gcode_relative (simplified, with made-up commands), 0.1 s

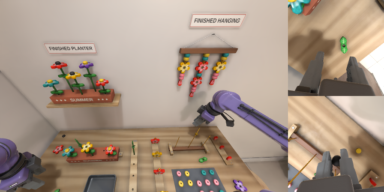R 414 -401 177, 21 17 -96, 63 -78 0, 17. L 335 368 146, 1 0 -100, -92 -38 -1, 42. Base. Camera 135 -19 643, 78 -18 -60, -22 -97 0

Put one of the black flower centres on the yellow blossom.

T1 G91 G1 X2.1 Y23.9 Z4.6 A0.0 B0.1 C0.3 S0.0
T2 G91 G1 X-6.1 Y1.6 Z-19.4 A0.0 B0.1 C3.6 S41.9
